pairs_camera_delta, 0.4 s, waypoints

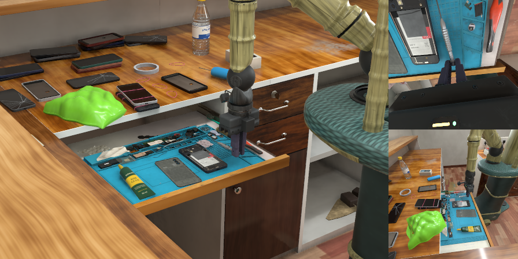R 124 61 1828, -1 90 43, 77 -27 58, 11. Camera 869, 1 -91 -42

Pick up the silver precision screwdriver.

position x=-60 y=-57 z=+50 rotation rx=-0.1 ry=+4.8 rz=+2.1 grip=-2
